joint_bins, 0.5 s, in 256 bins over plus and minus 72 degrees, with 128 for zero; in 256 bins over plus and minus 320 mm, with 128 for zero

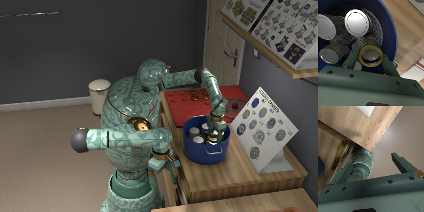R joints 66 136 -37 141 -87 102 -168, 229 -419 195, 0 0 -100, -48 -88 0, 110. L joints 119 1 -96 83 140 -104 145, 473 -63 134, 0 0 -100, 52 -86 0, 63. Torso joints 230. Base. Camera 319 -1267 1100, -9 83 -54, 99 10 -1

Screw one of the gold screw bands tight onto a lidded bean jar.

128 128 128 128 128 128 128 255 126 128 127 128 125 130 128 124 128 128 128 128
